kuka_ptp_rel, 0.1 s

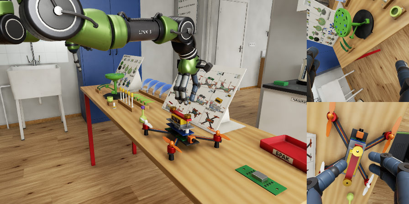R joints 1 6 87 8 -56 167, 568 -219 961, -2 -1 -100, -99 -17 2, 36, tips 0 -27 145, 12 26 146, -12 26 146. L joints 34 0 109 0 -103 0, 480 495 1065, 59 41 -70, -57 -39 -72, 126, tips 0 75 145, 12 -74 147, -12 -74 147. Torso joints 830. Base. Camera 46 -690 1148, 59 76 -27, 79 -62 -1

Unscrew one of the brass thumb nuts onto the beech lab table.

R: PTP_REL {A1 -0.04, A2 0.06, A3 -0.09, A4 -0.04, A5 0.01, A6 0.05}
R: GRIP(36.3)
L: PTP_REL {A1 0.00, A2 0.07, A3 -0.12, A4 0.00, A5 0.02, A6 0.00}
